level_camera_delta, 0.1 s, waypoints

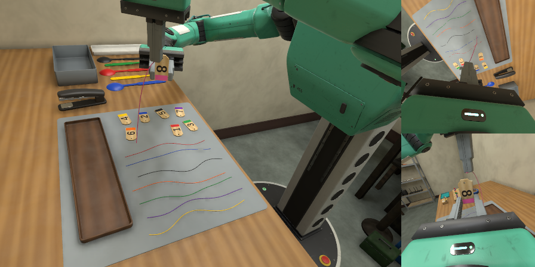R -59 252 542, 12 1 -99, -99 -1 -12, 29. L -64 186 486, 1 100 6, -98 0 19, 0. Base. Camera 483, 8 60 79, 99 -13 0

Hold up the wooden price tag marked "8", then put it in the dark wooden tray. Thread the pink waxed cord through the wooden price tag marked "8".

R500500500501500500471 L500500500500501501501 B501500500
